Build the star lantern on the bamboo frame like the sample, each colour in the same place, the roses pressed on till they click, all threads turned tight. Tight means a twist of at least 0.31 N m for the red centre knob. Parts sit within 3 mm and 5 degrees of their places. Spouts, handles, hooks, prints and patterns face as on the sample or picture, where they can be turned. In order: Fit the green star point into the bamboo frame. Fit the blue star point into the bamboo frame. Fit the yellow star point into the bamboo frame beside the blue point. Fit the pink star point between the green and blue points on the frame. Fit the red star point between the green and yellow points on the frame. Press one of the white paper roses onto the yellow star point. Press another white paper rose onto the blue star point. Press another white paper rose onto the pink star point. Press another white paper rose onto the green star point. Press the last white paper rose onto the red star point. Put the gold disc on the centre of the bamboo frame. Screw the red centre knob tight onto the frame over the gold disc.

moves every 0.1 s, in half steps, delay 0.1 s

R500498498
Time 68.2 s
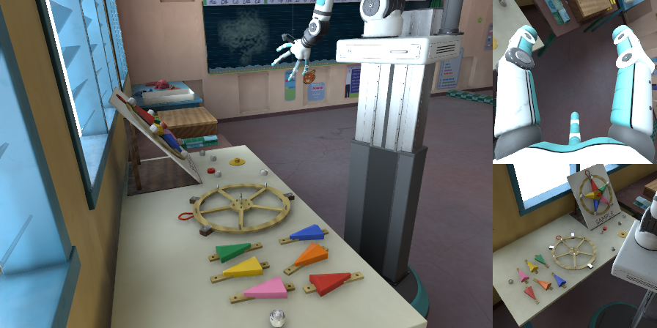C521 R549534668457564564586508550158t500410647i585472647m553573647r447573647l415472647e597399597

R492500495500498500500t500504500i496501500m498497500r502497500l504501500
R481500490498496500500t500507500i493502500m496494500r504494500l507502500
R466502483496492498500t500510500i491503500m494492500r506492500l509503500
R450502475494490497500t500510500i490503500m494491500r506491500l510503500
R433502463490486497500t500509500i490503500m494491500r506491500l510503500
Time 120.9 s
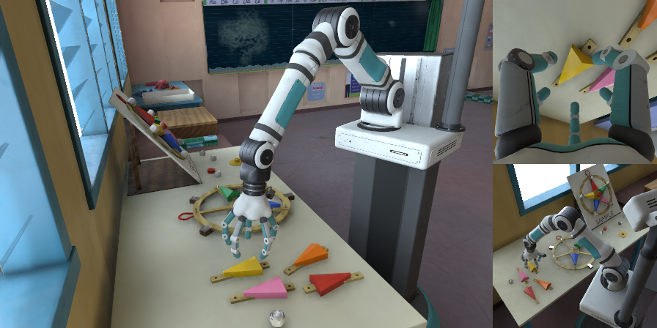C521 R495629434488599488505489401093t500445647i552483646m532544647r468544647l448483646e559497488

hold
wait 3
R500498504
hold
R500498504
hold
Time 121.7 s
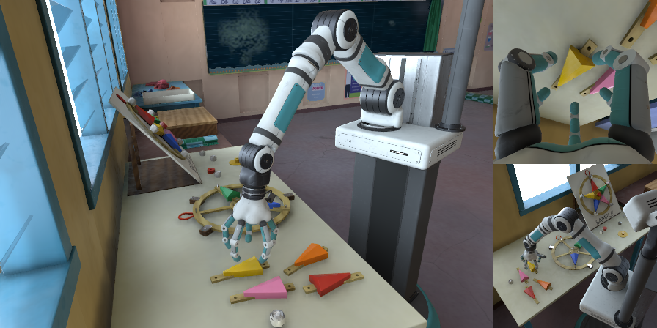C521 R494631434488599488504488401093t500445647i552483646m532544647r468544647l448483646e558498488

hold
R502510502507500493500t500502500i498501501m499499500r501499500l501501501
R502522502513500487500t500505500i495502501m497496500r503496500l505502501
R502534500514500483500l505502500
R502538500514500483500t500505500i495501500m497496500r503496500l505502500
R502538502511500487500t500505500i495501500m497496500r503496500l505502500
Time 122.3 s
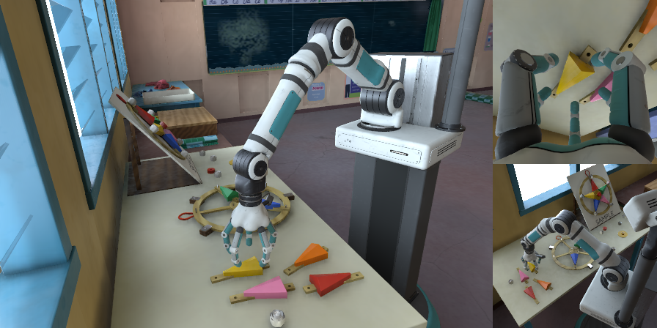C521 R495636434497600496503496400087t500449647i548484647m530542647r470542647l452484647e555504485

R502532502507500493500t500501500i499500500m499499500r501499500l501500500
R502524502502500496500t500501500i497501500m499498500r501498500l502501500
R500514502500500498500t500502500r501499500l502501500
R500508502i498501499m499498499r501498499
R500502502i498501499
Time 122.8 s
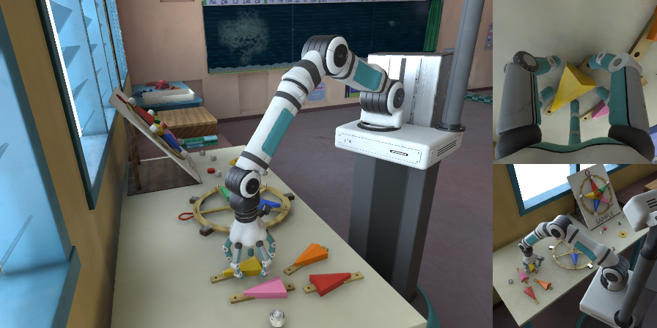C521 R495645434504600502503502400079t500453647i544485647m528539647r472538647l455486647e551513481

Rm499499500r501499500l501500500
Ri500500501
Ri500500501
Rm499499500
Rt500502500i499500500r501499500l502501500
Rt500505500i495501500m497496500r503496500l505502500
Rt500505500i495502500m497496500
Rt500505500i495502500m497496500r503496500l505502500
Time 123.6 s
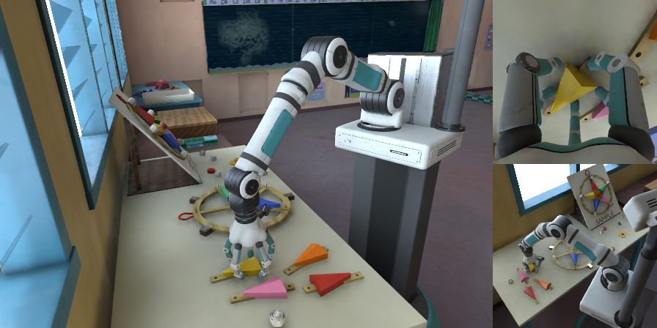C521 R495645434504600502503502400073t500456647i542486647m526536647r474536647l458487647e551513481

R500500502t500504500i496501500m497496500r503496500l504501500
Rt500501500i499500500m500499500r501499500l502500500
Rl501500499
hold
hold
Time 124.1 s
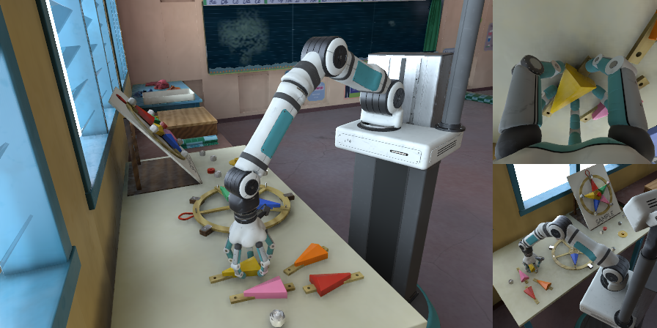C521 R495645434505600502503502400064t500461647i538487647m524532647r476534647l462487647e551514481

hold
hold
hold
hold
hold
R502496502
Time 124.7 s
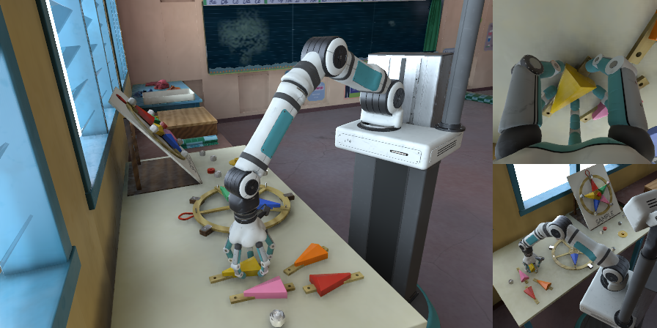C521 R495645434505600502503502400065t500461647i538487647m524533647r476534647l462487646e551514481

R502490502
R500482502t500501500i498501500m499499500r501498500l503501500
R500478502
R500480502
R500484502
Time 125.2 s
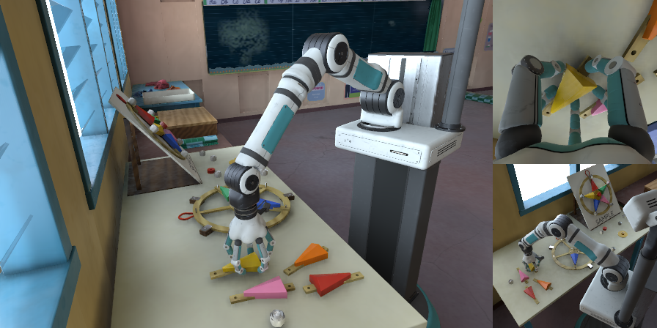C521 R495642434504600502503501400063t500462647i537488647m524532647r477533647l464487646e551511482

Rm499499500r501498500l500501500
Rr501497500l500501500
Rm499499500
hold
Rr501498499
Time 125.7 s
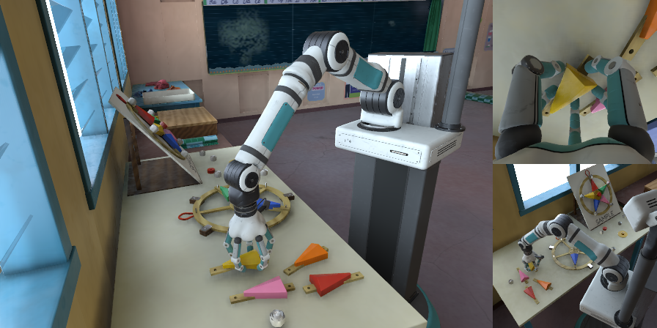C521 R495640434504600502503502400060t500462647i536488647m523531647r478531647l464488646e552510482

hold
Rr500500499
Rr499501500
hold
hold
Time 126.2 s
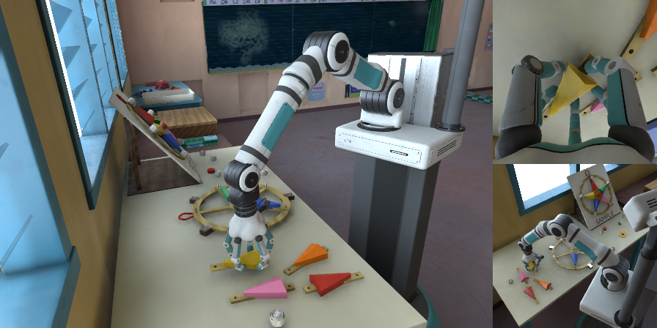C521 R495640434504600502503502400060t500462647i536488647m523531647r478530646l464488646e552510482

hold
R502504502
R502512502
R500516502
R500514502
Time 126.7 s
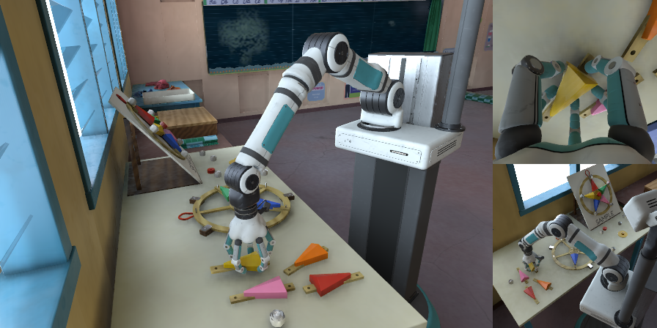C521 R495642434504600502503502400060t500462647i536488647m523531647r478531646l464488646e552511482

R500510502
R502504502
R502500502
hold
hold
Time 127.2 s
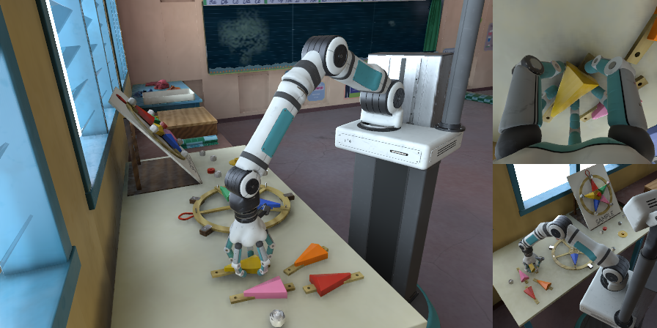C521 R495644434504600502503502400060t500462647i536488647m523531647r478531646l464488646e551513481

R500500502t500497500i503499500m502503500r498503500l497499500
Rt500494500i506498500m504505500r496505500l494498500
Rr496505500
Rm502503500
hold
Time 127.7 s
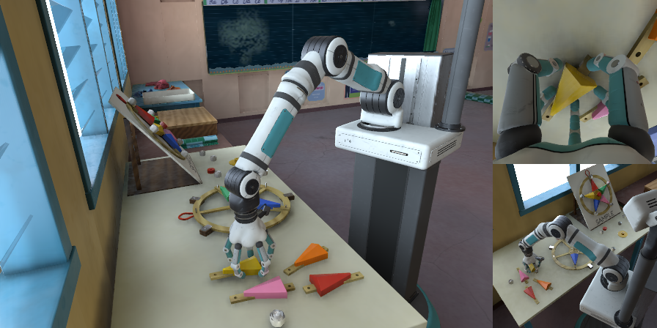C521 R495645434504600502503502400071t500456647i541487647m526535647r474535646l459487646e551513481

hold
hold
R500500502
hold
R502500502
hold
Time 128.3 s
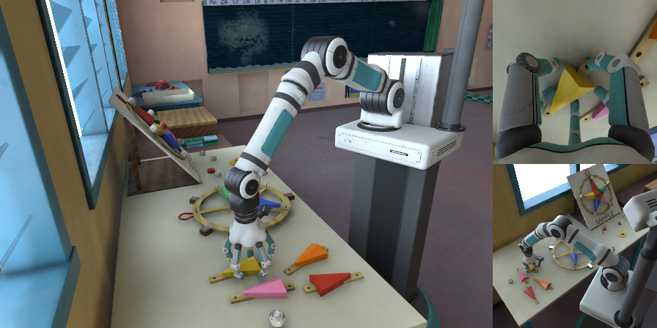C521 R495645434504600502503502400073t500456647i542486646m526535647r474536646l458486647e551514481

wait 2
R496500502t500504500i497501500m498497500r502498500l503501500
R494500501t500506500i495501500m497496500r503496500l505501500
R496500504m497496500
R498500504500498500500i496501500m497497500r503496500l504501500
R500500502i499500500m499499500r500499500l501501500
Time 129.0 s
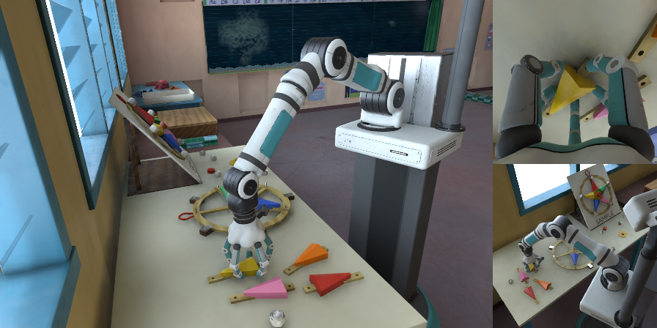C521 R494645434505600502503502400064t500461647i538487646m524532647r476534647l461487647e550514481

R500500502500500500500
Ri501500500
hold
hold
hold
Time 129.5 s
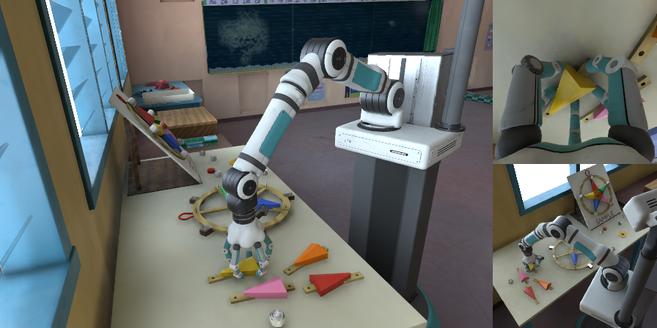C521 R494645434505600502504502400064t500461647i538487646m523532647r476534647l462487647e550515481

hold
R500496502
R500490502
R502484502
R502480502
R500478502
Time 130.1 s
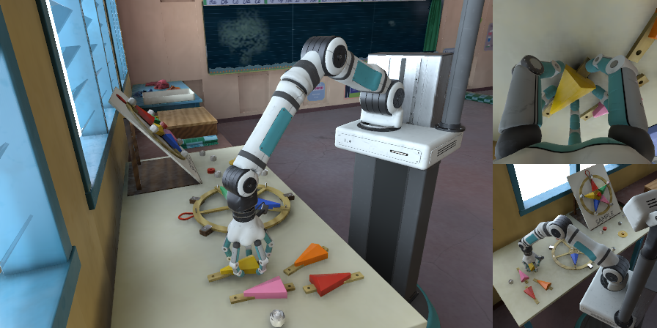C521 R494643434505600502504502400064t500461647i538487646m523532647r476533647l462487647e551513482

R500482502
R502490502
hold
hold
R500484502
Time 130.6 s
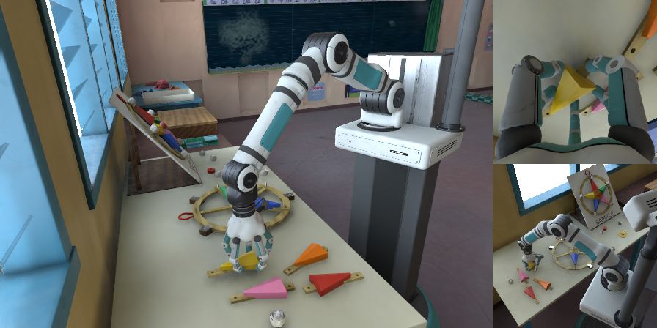C521 R494640434505600502504502400064t500461647i538487646m523532647r476533647l462487647e551511482

R500468504
R499452508498496502500
R500440516495490506500
R499432534491482513500
R497432554488472523500
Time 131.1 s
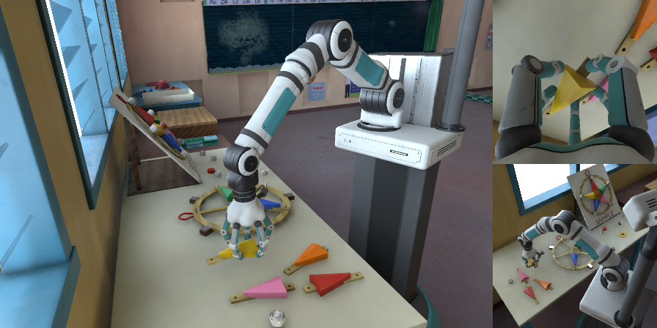C521 R494629436501600499509499400064t500461647i538487646m523532647r476533647l462487647e554504485

R497444574485466533500
R496460586486460537500
R493474594493456535500
R492484598501454530500
R492492602512452523500
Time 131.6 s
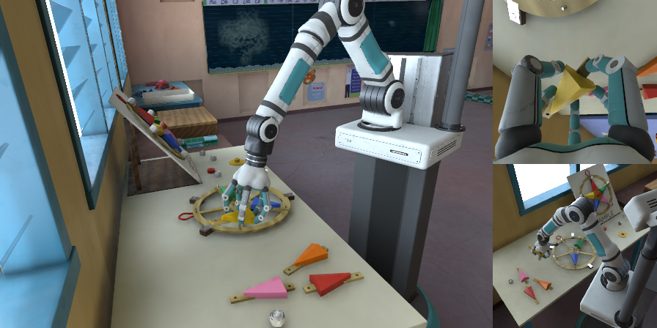C521 R492617458474595484546498411064t500461647i539487646m523532647r476533647l462487647e566483502

R490496604521452514500
R488500601526452501500
R488504597529454489500
R487508595530456479500
R489516591529460471500
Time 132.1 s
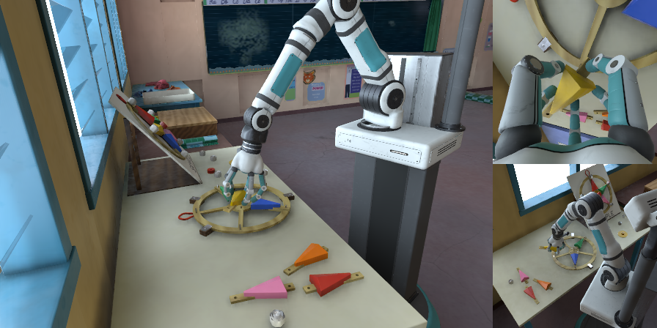C521 R489617486478597492580514442064t500461647i539487646m523532647r476533647l462487647e566479514

R490526583523466470500
R491538571516470475500
R496548546512480485500
R500552522505488492500
R499542506
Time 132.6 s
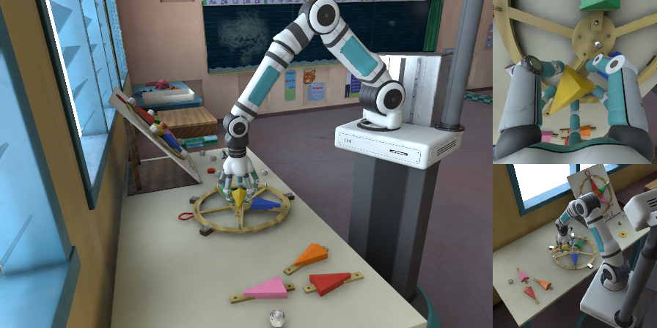C521 R487628504500600505595502468064t500461647i539487646m523532647r476533647l462487647e553488517

R500526502
R502512500
hold
hold
hold
hold
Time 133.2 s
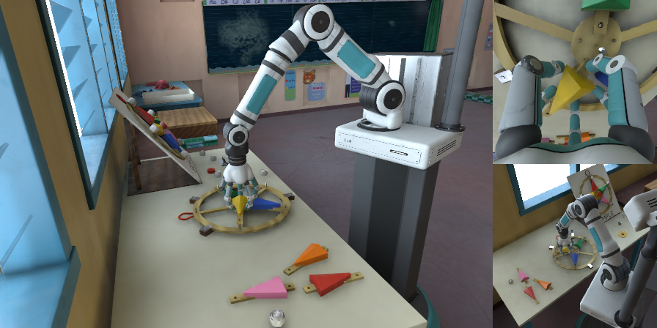C521 R487633504500600505595501469064t500461647i539487646m523532647r476533647l462487647e549492517

hold
R502498500
hold
hold
R502504502
R500508502
R500506502
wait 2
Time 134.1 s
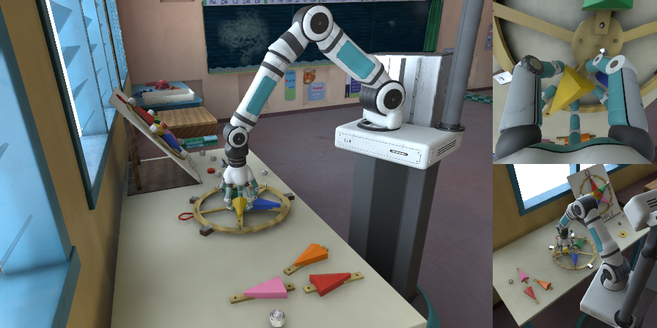C521 R487635504500600505595501469064t500461647i539487646m523532647r476533647l462487647e549492516

R504498502
R504500502
R502502502
R502506500
R502506500
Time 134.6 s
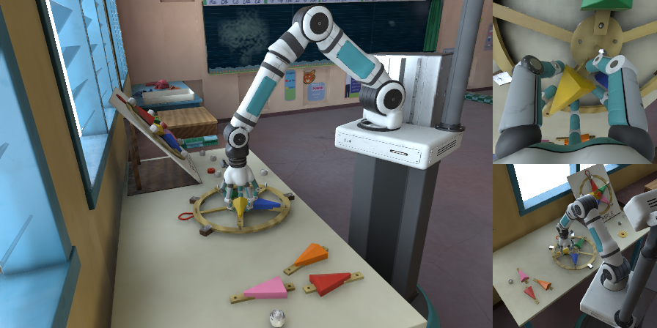C521 R487635505500600505595502469064t500461647i539487646m523532647r476533647l462487647e548493517

R502506502
R500508502
R500512502
R502514502
R502512502
